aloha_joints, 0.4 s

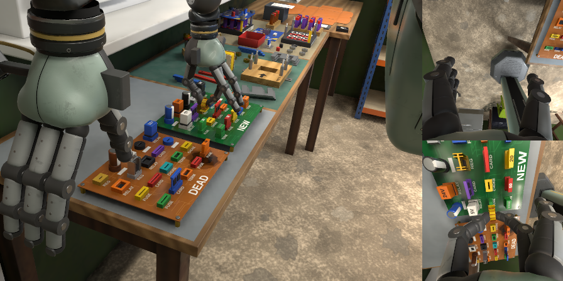R joints 105 47 -118 110 -73 8 -28, 466 -264 84, -9 1 -100, -100 3 9, 5, tips 0 -12 143, 23 80 144, 0 10 145, -23 87 141. L joints 135 55 -126 133 -76 20 -107, 399 269 216, 0 0 -100, 0 -100 0, 126, tips 0 76 145, 23 -74 147, 0 -74 147, -23 -74 147. Torso joints 660. Base. Camera 179 535 471, 27 -82 -51, -93 -36 8
[2.351, 0.958, -2.190, 2.320, -1.318, 0.341, -1.871, 1.00, 0.000, 0.076, 0.145, 0.023, -0.074, 0.147, 0.000, -0.074, 0.147, -0.023, -0.074, 0.147, 1.828, 0.828, -2.062, 1.923, -1.270, 0.141, -0.484, 0.04, 0.000, -0.012, 0.143, 0.023, 0.080, 0.144, 0.000, 0.010, 0.145, -0.023, 0.087, 0.141, 0.660, 0.000, 0.000, 0.000]

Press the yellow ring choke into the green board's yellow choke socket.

[2.351, 0.957, -2.191, 2.320, -1.319, 0.341, -1.872, 1.00, 0.000, 0.076, 0.145, 0.023, -0.074, 0.147, 0.000, -0.074, 0.147, -0.023, -0.074, 0.147, 1.785, 0.898, -2.102, 1.866, -1.242, 0.106, -0.609, 0.00, 0.000, 0.016, 0.126, 0.023, 0.078, 0.145, 0.000, -0.032, 0.115, -0.023, 0.089, 0.141, 0.659, 0.000, 0.000, 0.000]
